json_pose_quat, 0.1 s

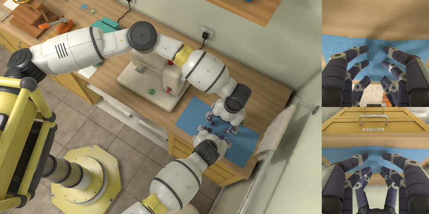R 884 268 846, 20 46 -87, -92 40 0, 46, tips 29 -36 235, 29 36 234, -29 36 234, -29 -36 234. L 927 374 831, 0 0 -100, 92 -40 0, 46, tips 29 36 235, 29 -36 234, -29 -36 235, -29 36 234. Camera 694 -113 2112, -8 38 -92, 99 16 -2
{"right": {"position": [0.884, 0.268, 0.846], "rotation": [0.216, -0.528, 0.809, 0.141], "gripper": 0.046, "thumb": [0.029, -0.036, 0.235], "index": [0.029, 0.036, 0.234], "middle": [-0.029, 0.036, 0.234], "ring": [-0.029, -0.036, 0.234]}, "left": {"position": [0.927, 0.374, 0.831], "rotation": [0.002, -0.836, -0.549, 0.002], "gripper": 0.046, "thumb": [0.029, 0.036, 0.235], "index": [0.029, -0.036, 0.234], "middle": [-0.029, -0.036, 0.235], "ring": [-0.029, 0.036, 0.234]}}

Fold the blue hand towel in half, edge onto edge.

{"right": {"position": [0.884, 0.269, 0.836], "rotation": [0.217, -0.527, 0.809, 0.140], "thumb": [0.029, -0.035, 0.234], "index": [0.029, 0.035, 0.234], "middle": [-0.029, 0.035, 0.234], "ring": [-0.029, -0.035, 0.234]}, "left": {"position": [0.927, 0.373, 0.824], "rotation": [-0.002, -0.833, -0.553, -0.001]}}
